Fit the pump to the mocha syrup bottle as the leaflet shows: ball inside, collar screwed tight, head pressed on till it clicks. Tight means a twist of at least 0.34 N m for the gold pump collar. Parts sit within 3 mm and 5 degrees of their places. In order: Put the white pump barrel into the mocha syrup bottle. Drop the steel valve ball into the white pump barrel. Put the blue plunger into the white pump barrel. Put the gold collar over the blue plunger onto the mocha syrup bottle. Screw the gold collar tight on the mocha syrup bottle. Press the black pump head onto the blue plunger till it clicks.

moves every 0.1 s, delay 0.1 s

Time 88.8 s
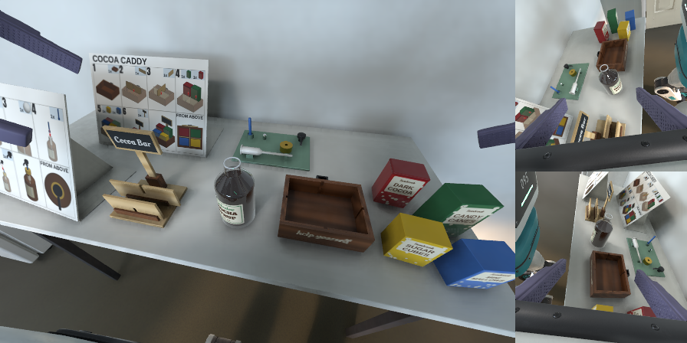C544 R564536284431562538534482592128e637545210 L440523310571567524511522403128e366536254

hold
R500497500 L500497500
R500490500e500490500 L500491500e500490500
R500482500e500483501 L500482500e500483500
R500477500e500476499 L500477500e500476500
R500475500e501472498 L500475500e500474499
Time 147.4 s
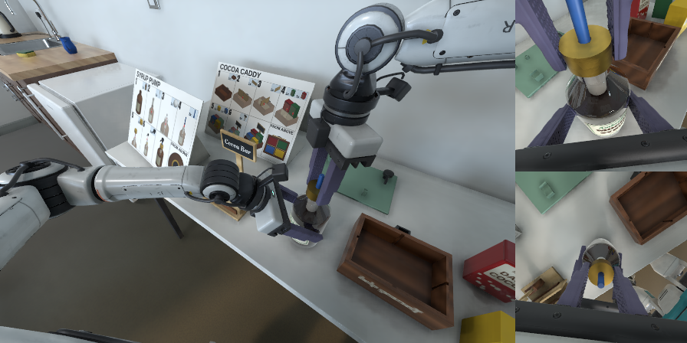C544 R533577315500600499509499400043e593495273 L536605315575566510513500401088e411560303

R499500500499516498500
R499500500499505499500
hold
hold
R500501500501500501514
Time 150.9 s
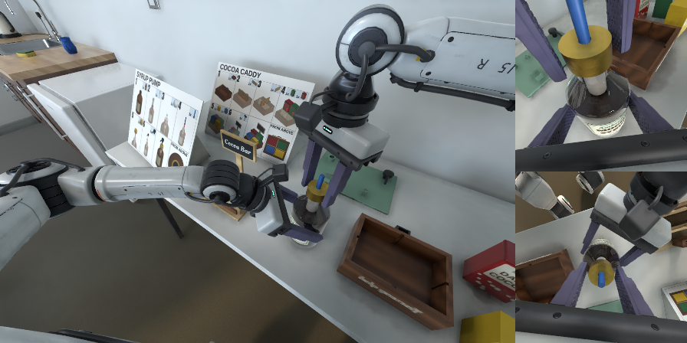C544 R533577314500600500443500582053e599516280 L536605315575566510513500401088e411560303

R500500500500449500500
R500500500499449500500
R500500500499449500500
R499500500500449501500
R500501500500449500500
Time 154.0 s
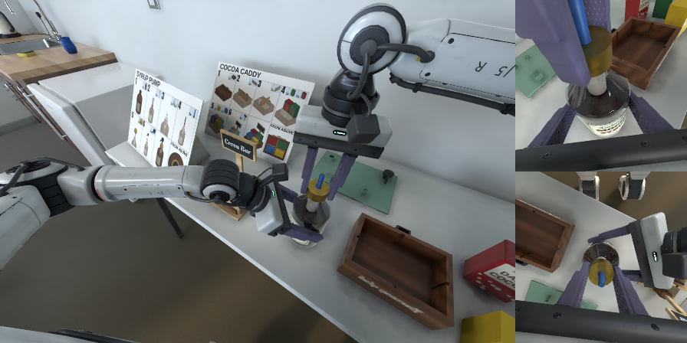C544 R533577315500600500409500542043e599518280 L536605315575566510513500401088e411560303

R500501500500551499500e499491498
R500501500500551499500
R500501500499551499500
R500501500499551500500
R500501499499551500500
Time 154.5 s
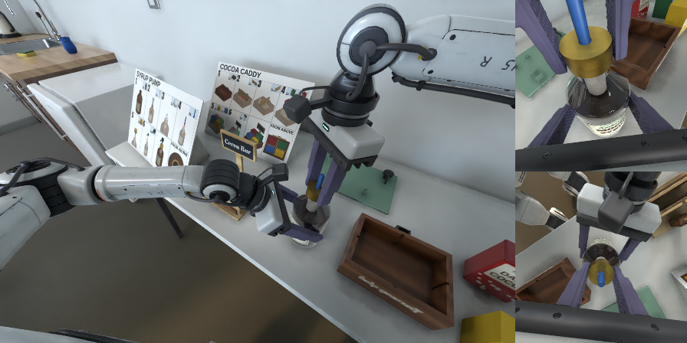C544 R533577315500600500484500599043e599514279 L536605315575566510513500401088e411560303

R500501499499551500500e497489498
R500501500499551500500
R500501500499551500500
R500501500499551500500
R500501499499551500500
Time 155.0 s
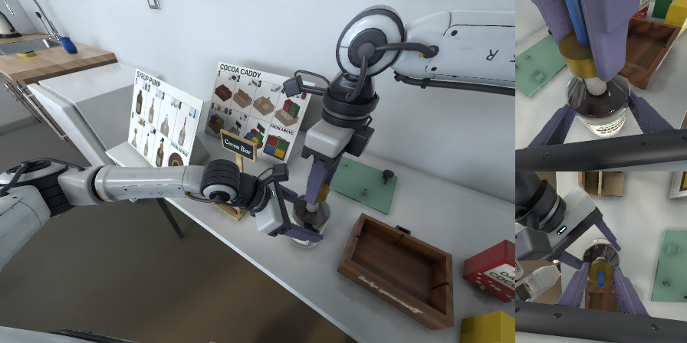C544 R533577315500600500573500569043e598509278 L536605315575566510513500401088e411560303

R500501499499552500500
R500501499499551500500e497489497
R500501500499551500500
R500501500499551500500
R500501500500551500500
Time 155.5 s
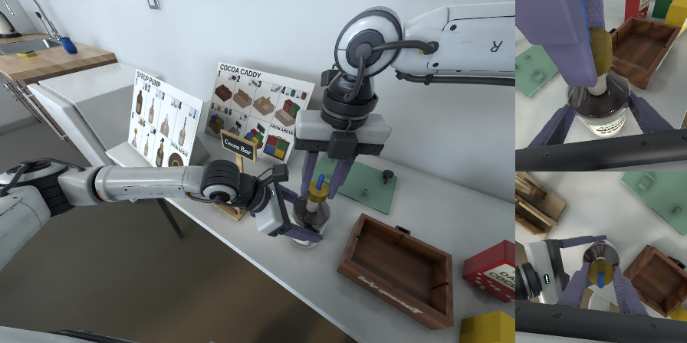C544 R533578315500600500598500478043e597504276 L536605315575566510513500401088e411561303

R500501500500551500500
R500501500500551500500e495487495
R500501500500551500500
R500501500500551500500
R500501500500550499500
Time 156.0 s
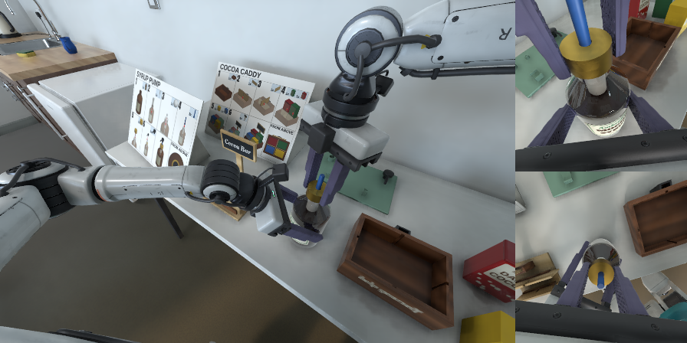C544 R533577315500600500537500407043e595498274 L536605315575566510513500401088e411560303

R500501500500541500500
R500501500500529500500
R500501500500515500500
hold
hold
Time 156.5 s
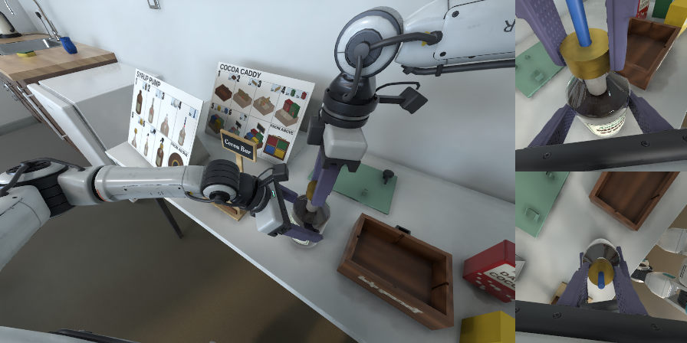C544 R533578315500600500482500402043e593494272 L536605315575566510513500401088e411560303

R500501500500500500514
R500501500500500500509
hold
hold
hold
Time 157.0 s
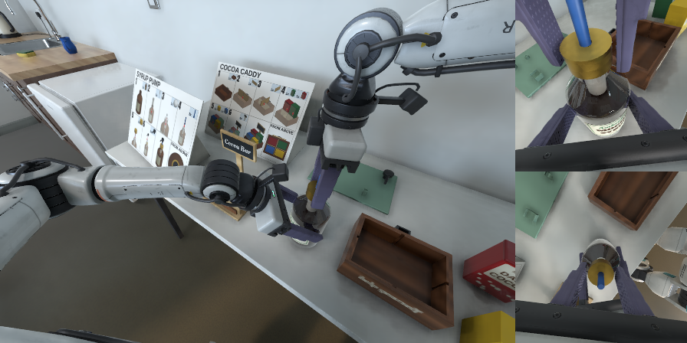C544 R533578315500600500481500402052e593494272 L536605315575566510513500401088e411560303

R500499500
R500499500500496500500
R500500500500478500500
R500500500500459500500
R500500500500450500500
R500500501500449500500e504510504
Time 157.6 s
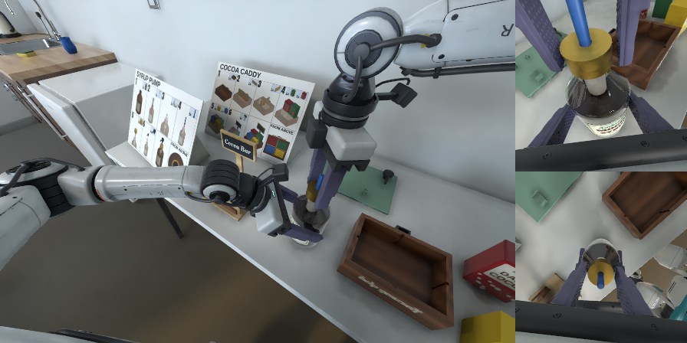C544 R533578314500600499514499401052e594496273 L536605315575566510513500401088e411560303

R500500500500449500500
R500500500500449500500
R500501500500449500500
R500500500500449501500
R500500500500449501500
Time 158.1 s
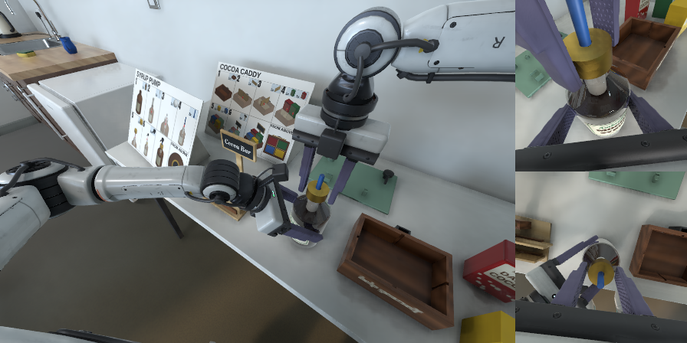C544 R533578315500600499590500456052e596503276 L536605315575566510513500401088e411560303

R500500500500449500500e501508503
R500500500500449500500
R499500500500448500500
R500501500500448500500
R500500500500449500500
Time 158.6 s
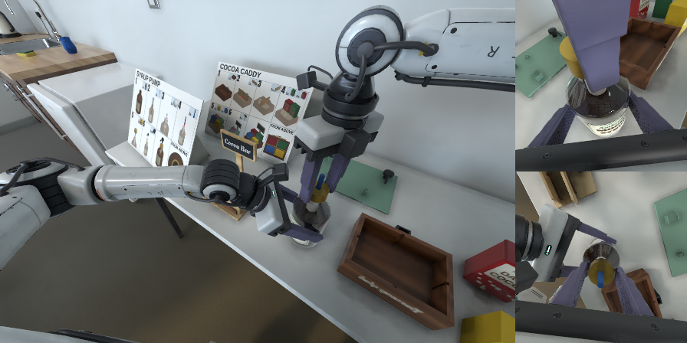C544 R533577315500600499586500550052e598508277 L536605315575566510513500401088e411560303

R500500500500449501500e501506502
R500500500500449501500
R500501500500449500500
R500500500500449500500
R500500500500449500500
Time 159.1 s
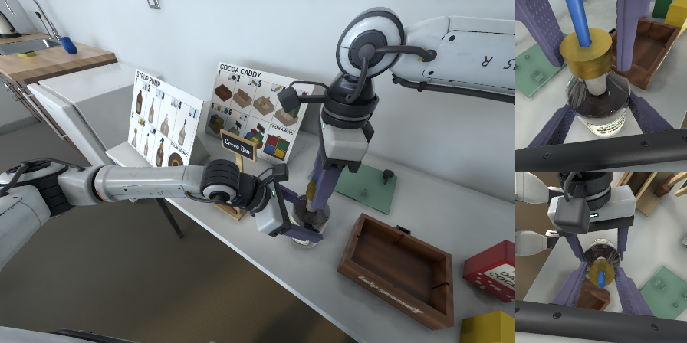C544 R533578315500600500506500600052e599513279 L536605315575566510513500401088e411560303

R500500500500449500500
R500500500500449500500e501505501
R500500500500449500500
R500500500500449500500
R500501500500449500500
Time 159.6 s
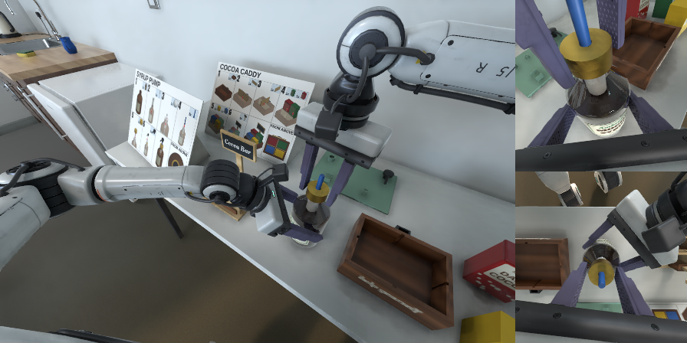C544 R533578315500600500421500561052e599517280 L536605315575566510513500401088e411560303

R500500501500449500500
R500500500500449500500e498504502
R500500500500449500500
R500500500500450500500
R500500500500459500500
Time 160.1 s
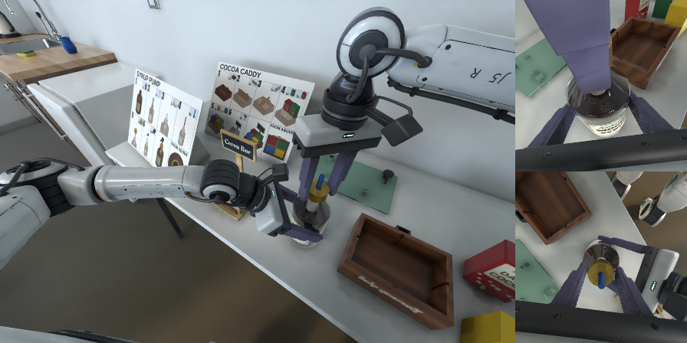C544 R533578315500600500405500469052e599521281 L536605315575566510513500401088e411560303

R500500500500471500500
R500500500500485500500
hold
hold
R500500500500500500460
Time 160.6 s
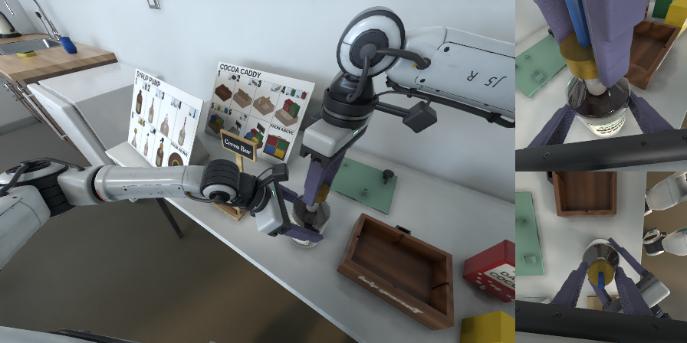C544 R533578315500600499429499430052e599523281 L536605315575566510513500401088e411560303

R500500500500500500460
R500500500500500500460
R500500500500500500460
R500500500500500500490
R500500500500500500490
R500500500500500500490
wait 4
R500500500500522500500
R500500500500544500500e499492499
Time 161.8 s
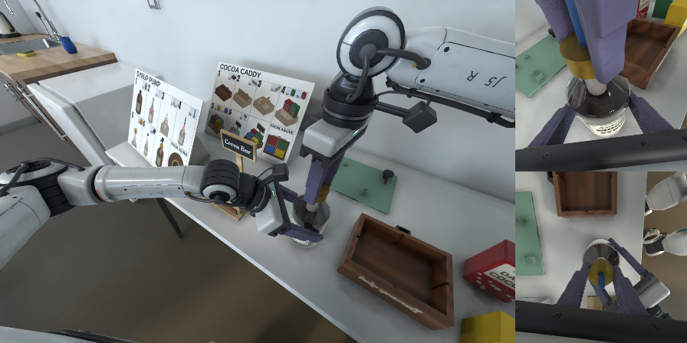C544 R533578315500600499429499429043e599523281 L536605315575566510513500401088e411560303

R500500500500551499500
R500500500500551499500
R500500500500551500500
R500500500500551500500
R500500500499551499500e499491498
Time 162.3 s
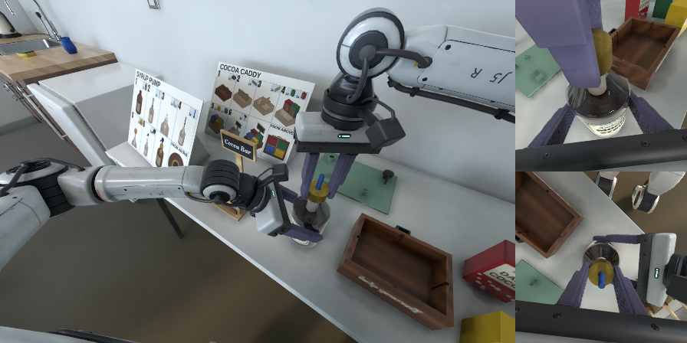C544 R533578315500600500401500513043e599520280 L536605315575566510513500401088e411560303

R500500500499551499500
R500500500500551499500
R500501499500552499500
R500501499499552499500
R500500500499551500500e499491498
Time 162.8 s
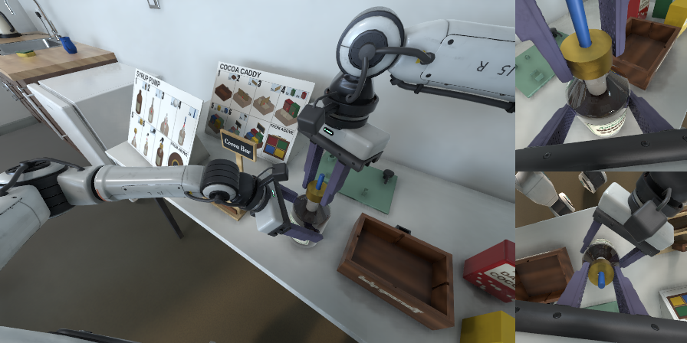C544 R533578315500600500455500589043e599516279 L536605315575566510513500401088e411560303

R500500499499551500500
R500501499499551499500
R500501499499551500500
R500501499499552500500
R500501499499552500500e497489497
